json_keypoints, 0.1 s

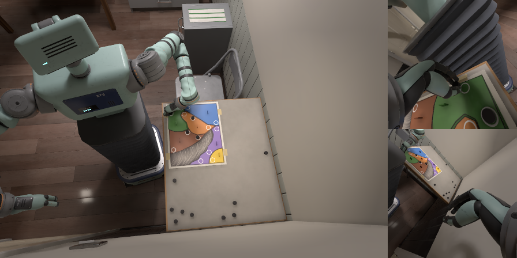R 400 -198 359, 0 1 -100, 27 96 1, 15, tips 13 25 105, 18 53 105, 3 54 105. L 47 289 36, -9 -3 -100, -9 100 -2, 12, tips 13 -28 104, 20 -51 105, 5 -53 105. Base. Camera 572 207 1137, -34 15 -93, 30 95 4
{"right": {"points": [399.9, -199.1, 479.2, 395.3, -215.3, 359.1, 404.7, -181.2, 359.4], "thumb": [12.5, 25.3, 104.7], "index": [18.0, 53.1, 105.3], "middle": [3.1, 53.6, 104.8]}, "left": {"points": [58.0, 292.5, 155.8, 45.8, 304.8, 36.0, 48.7, 273.1, 36.7], "thumb": [12.9, -27.5, 104.0], "index": [20.2, -50.9, 104.6], "middle": [5.1, -53.0, 105.1]}, "base": [0.0, 0.0, 0.000]}

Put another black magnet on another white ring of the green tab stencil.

{"right": {"points": [400.4, -198.5, 479.2, 395.9, -214.8, 359.1, 405.2, -180.8, 359.3], "thumb": [12.7, 26.0, 104.2], "middle": [3.1, 53.7, 104.8]}, "left": {"points": [53.1, 294.2, 150.7, 40.6, 301.1, 31.1, 42.4, 281.1, 31.5], "thumb": [13.0, -35.4, 101.8], "index": [19.1, -48.1, 103.7], "middle": [5.1, -48.5, 103.2]}}
